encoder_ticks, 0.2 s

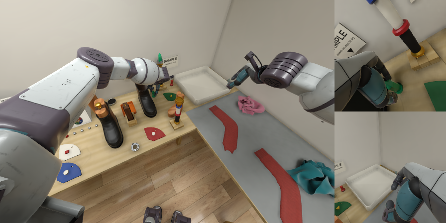R joints 86 63 -74 122 43 -66 102, 702 -210 1119, 25 43 -87, 89 -45 4, 18, tips 24 31 133, 25 85 135, 9 55 93. L joints 96 22 -120 56 62 -71 101, 873 284 811, -14 11 -98, -60 -80 0, 22, tips 21 -28 153, 23 -87 155, 8 -54 93. Torso joints 532. Base. Camera 148 15 1502, 61 12 -78, 20 -98 0
3027,2768,1205,3440,2532,1301,3203,18,24,31,133,25,85,135,9,55,93,3146,2293,679,2691,2758,1241,3200,22,21,-28,153,23,-87,155,8,-54,93,532,0,0,2048

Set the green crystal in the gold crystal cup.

3027,2768,1205,3441,2532,1300,3203,19,24,31,133,25,85,135,9,54,92,3146,2293,679,2691,2757,1241,3201,16,21,-33,153,23,-83,155,8,-54,94,532,0,0,2048
